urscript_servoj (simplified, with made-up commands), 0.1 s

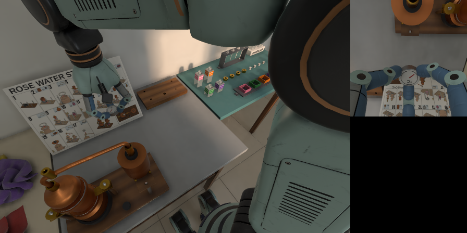R joints -26 0 92 -5 78 -33, 377 169 306, 1 -1 -100, 49 87 0, 25, tips 0 -20 145, 18 11 145, -17 10 145. Torso joints 184. Base. Camera 43 170 627, 53 -33 -78, -52 -85 0
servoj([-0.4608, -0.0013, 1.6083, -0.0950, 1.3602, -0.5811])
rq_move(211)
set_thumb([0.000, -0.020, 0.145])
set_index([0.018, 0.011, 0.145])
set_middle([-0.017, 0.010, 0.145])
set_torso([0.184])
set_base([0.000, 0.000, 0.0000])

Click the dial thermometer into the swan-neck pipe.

servoj([-0.5973, -0.0123, 1.5819, -0.1080, 1.4125, -0.4491])
rq_move(237)
set_thumb([0.000, 0.011, 0.126])
set_index([-0.017, -0.010, 0.116])
set_middle([0.019, -0.011, 0.115])
set_base([0.000, 0.000, -0.0004])
